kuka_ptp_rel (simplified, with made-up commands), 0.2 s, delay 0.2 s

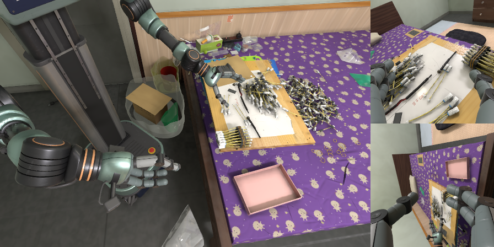R joints -1 6 110 48 -64 135, 548 -121 965, 61 61 -50, -36 -34 -87, 44, tips 0 -31 145, 12 31 146, -12 30 146. L joints -20 17 86 112 10 -20, 482 392 781, 89 19 -41, 6 -95 -31, 122, tips 0 70 145, 12 -69 146, -12 -69 146. Torso joints 779. Camera 683 -233 1390, -35 47 -81, 79 61 1

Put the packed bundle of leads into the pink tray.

R: GRIP(44.7)
L: PTP_REL {A1 3.54, A2 -6.26, A3 -1.33, A4 4.75, A5 4.86, A6 -3.83}
L: GRIP(122.6)
